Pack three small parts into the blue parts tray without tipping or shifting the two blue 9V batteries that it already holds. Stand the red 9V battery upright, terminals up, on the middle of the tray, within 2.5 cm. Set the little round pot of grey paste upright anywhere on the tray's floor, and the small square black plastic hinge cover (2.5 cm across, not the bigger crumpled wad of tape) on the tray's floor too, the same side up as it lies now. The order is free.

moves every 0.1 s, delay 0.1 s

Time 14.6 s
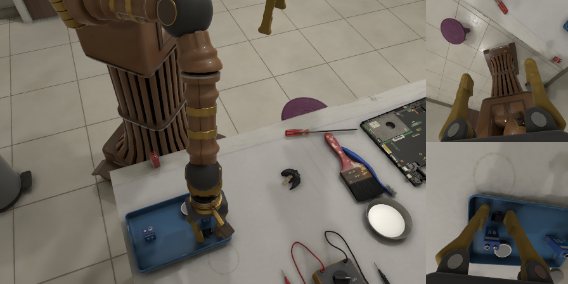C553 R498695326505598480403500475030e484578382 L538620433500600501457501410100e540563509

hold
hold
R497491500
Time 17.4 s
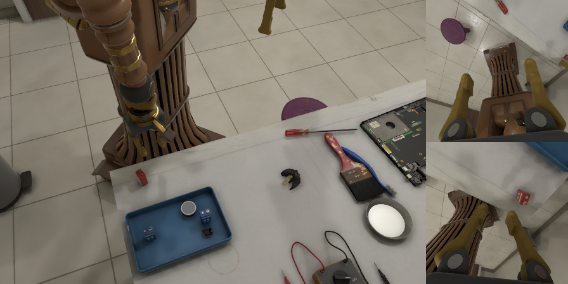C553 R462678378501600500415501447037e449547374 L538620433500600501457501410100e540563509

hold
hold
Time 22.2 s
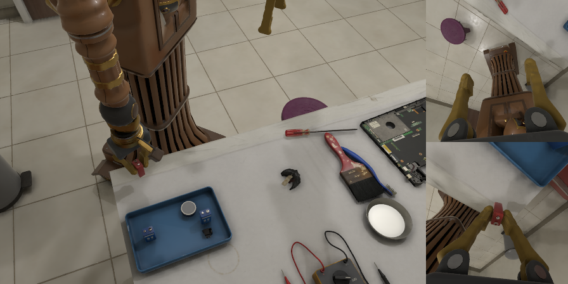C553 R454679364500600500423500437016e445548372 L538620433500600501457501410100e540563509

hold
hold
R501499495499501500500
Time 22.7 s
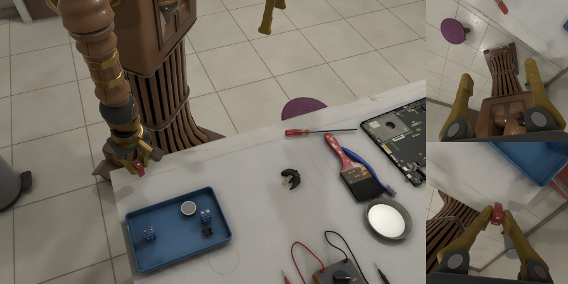C553 R454678364500600500422500437016e446548372 L538620433500600501457501410100e540563509

R523499468500508500500e555515519
R531499459500510500500e563521522
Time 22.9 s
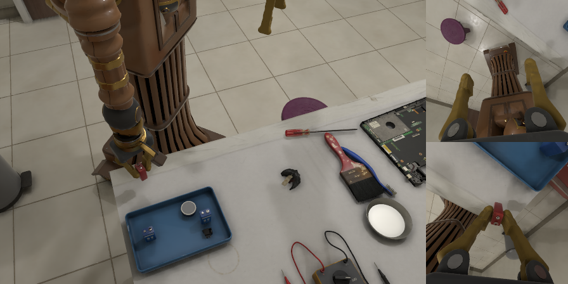C553 R456678361500600500421500439016e448548373 L538620433500600501457501410100e540563509

R536499453499512500500
R540499450499513499500
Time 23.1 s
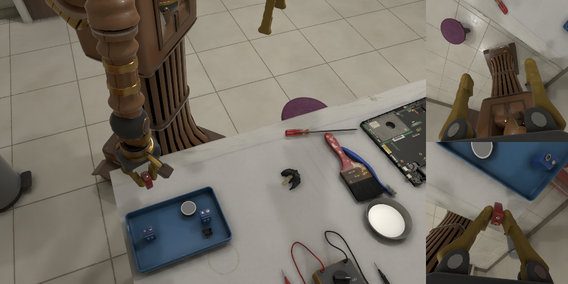C553 R462678353499600500417500444016e456549376 L538620433500600501457501410100e540563509

R539500450499514499500
R537504452500513499500
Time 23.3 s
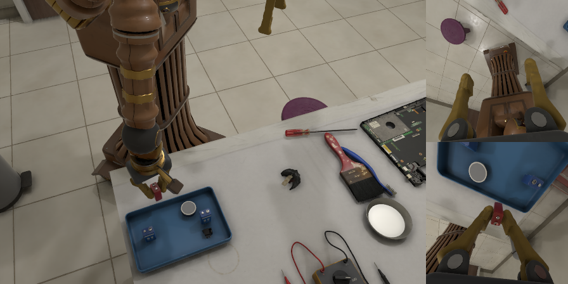C553 R468678345499600500413500451016e464553378 L538620433500600501457501410100e540563509

R533509457500511500500
R523518469499507500500
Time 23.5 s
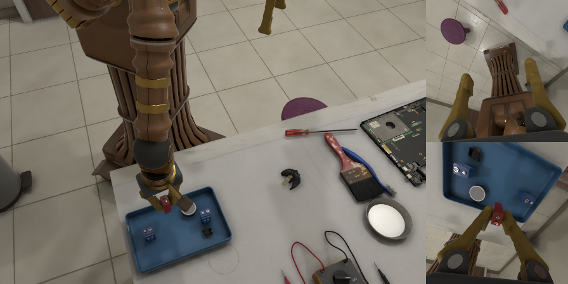C553 R474679337500600500410500457016e470558379 L538620433500600501457501410100e540563509

R513526481499504500500
R505527492
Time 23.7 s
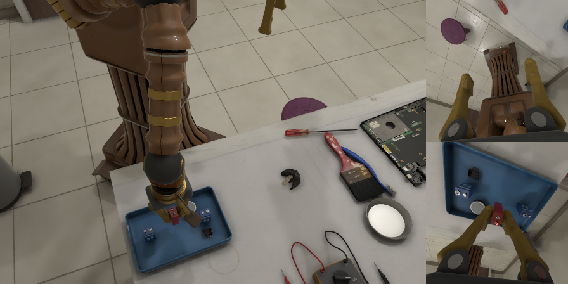C553 R479682332499600501408499461016e474564379 L538620433500600501457501410100e540563509

R500522496
R499514499
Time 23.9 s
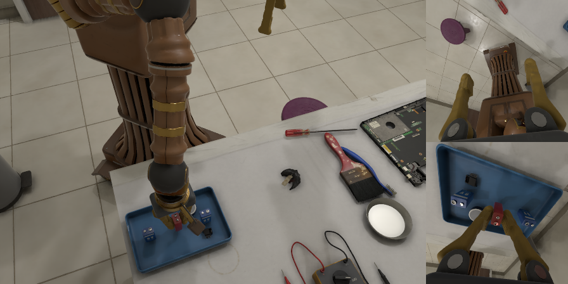C553 R479687331499600500408499461016e475568377 L538620433500600501457501410100e540563509

R498507500499500499513
hold
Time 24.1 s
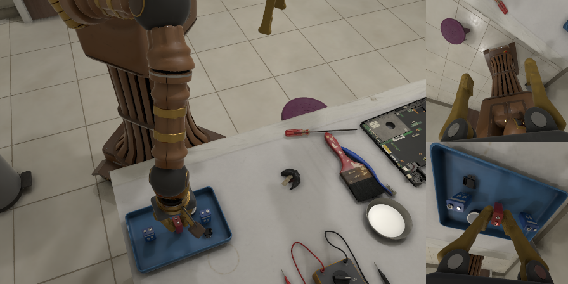C553 R480689330499600500408499461017e475571375 L538620433500600501457501410100e540563509

hold
R498499500500500500500
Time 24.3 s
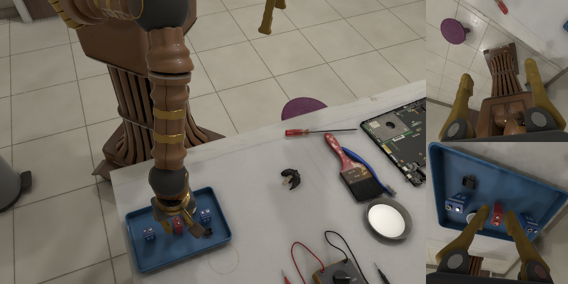C553 R480690330500600500408500461029e475571375 L538620433500600501457501410100e540563509

hold
hold
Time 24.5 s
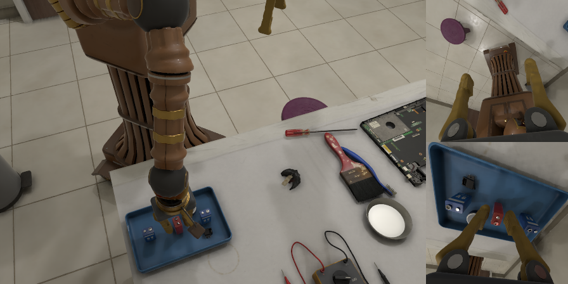C553 R480690330500600500408500461029e475571374 L538620433500600501457501410100e540563509

hold
R498499501
hold
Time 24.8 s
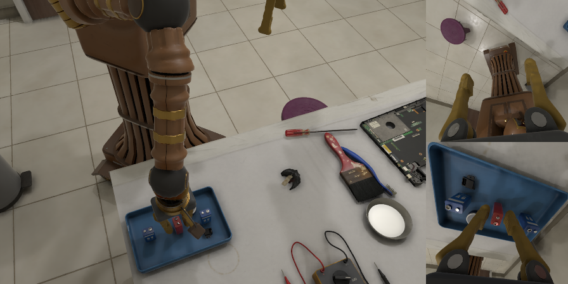C553 R480690330499600500408499461029e475571375 L538620433500600501457501410100e540563509

R498496501
R498491500
R498480500500500500507
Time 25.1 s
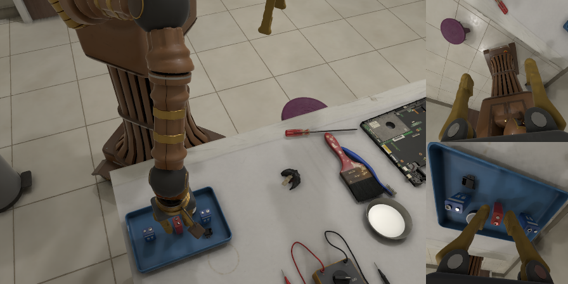C553 R480690330499600500408499461029e475571375 L538620433500600501457501410100e540563509

R498468500e510492516
R497455503500500500522e509483522
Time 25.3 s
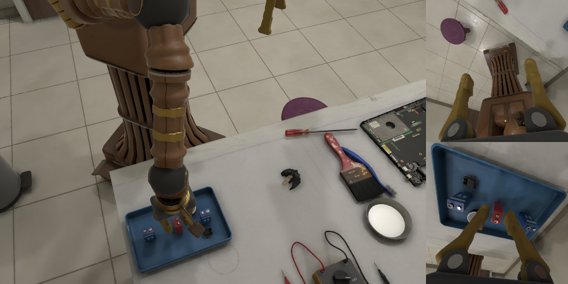C553 R480688330500600500408500461033e475569375 L538620433500600501457501410100e540563509

R496446506
R490443514500501500532
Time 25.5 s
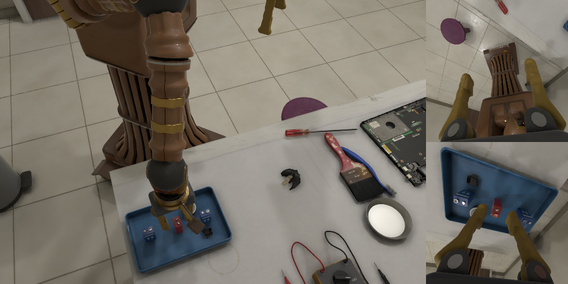C553 R479681330500600500408500461046e475565378 L538620433500600501457501410100e540563509

R484446523
R479452531500500500529
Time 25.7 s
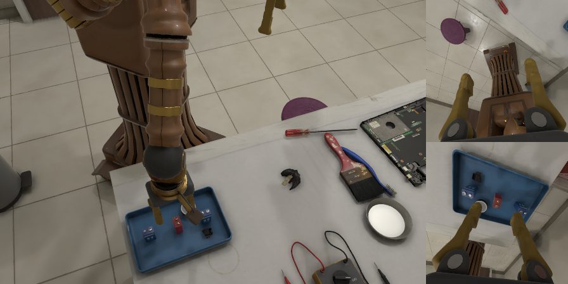C553 R479672332500600500408500461065e474559383 L538620433500600501457501410100e540563509

R478458534
R479466530500500500512
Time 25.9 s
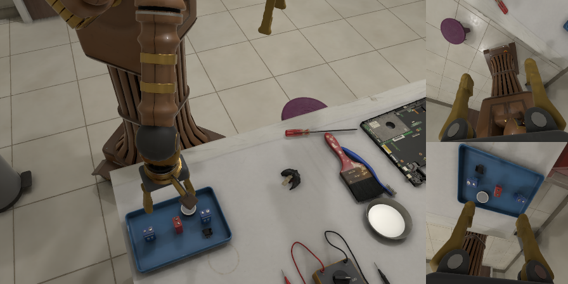C553 R476664336500600500408500462088e472551388 L538620433500600501457501410100e540563509

R484476523
R489485515
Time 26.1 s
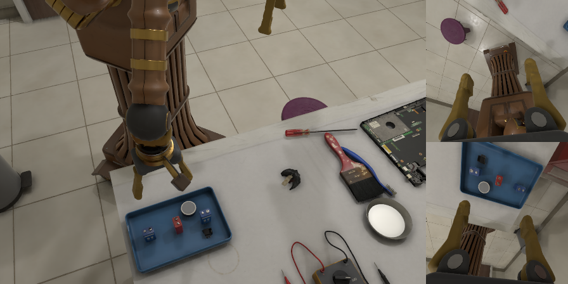C553 R473658342500600499408500462100e469545393 L538620433500600501457501410100e540563509

hold
hold
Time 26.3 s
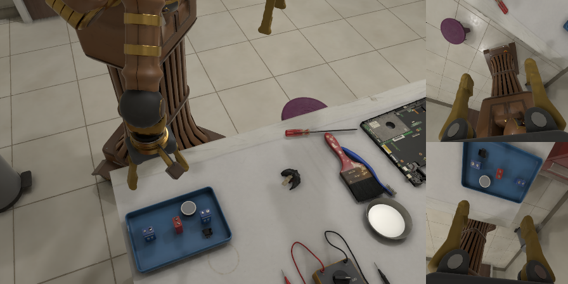C553 R471656344500600499408500462100e467542396 L538620433500600501457501410100e540563509

hold
R498499501
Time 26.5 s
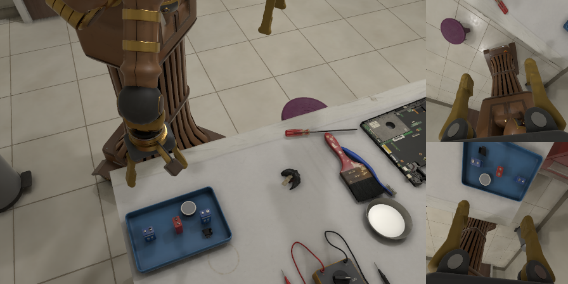C553 R471655345500600500408500462100e467542397 L538620433500600501457501410100e540563509

hold
hold
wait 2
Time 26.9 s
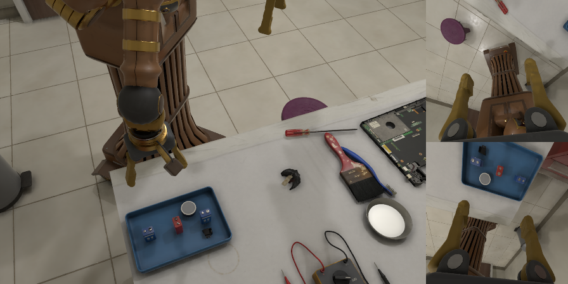C553 R471655346500600500408500462100e467542397 L538620433500600501457501410100e540563509

R499498501
hold
hold
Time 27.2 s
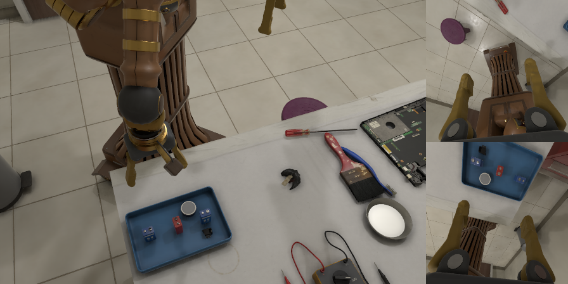C553 R471654346500600500408500462100e467542397 L538620433500600501457501410100e540563509

hold
hold
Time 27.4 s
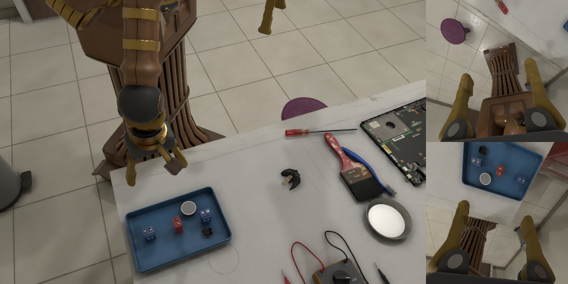C553 R471654346500600500408500462100e467542397 L538620433500600501457501410100e540563509

hold
hold
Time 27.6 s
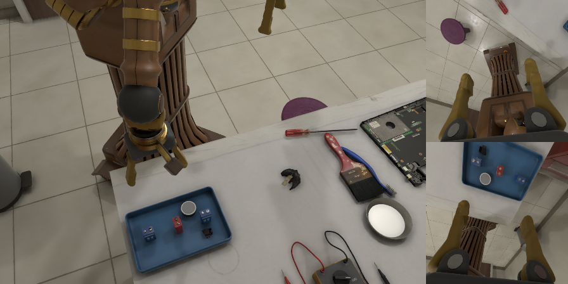C553 R471654346500600500408500462100e467542397 L538620433500600501457501410100e540563509

hold
hold
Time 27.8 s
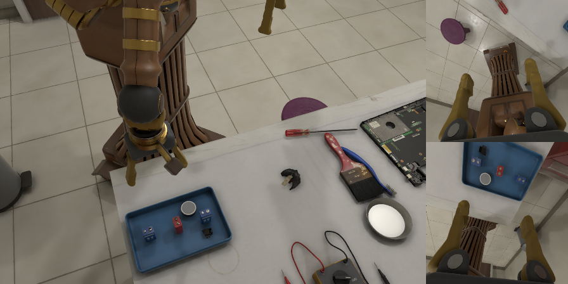C553 R471654346500600500408500462100e467542397 L538620433500600501457501410100e540563509

hold
hold
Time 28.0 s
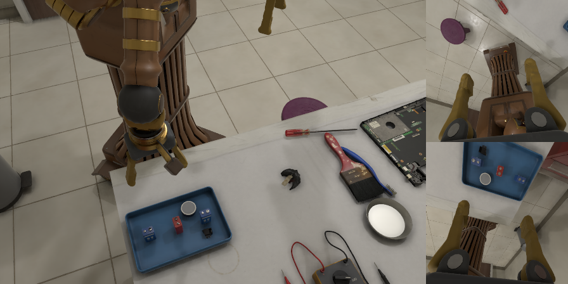C553 R471654346500600500408500462100e467542397 L538620433500600501457501410100e540563509

done
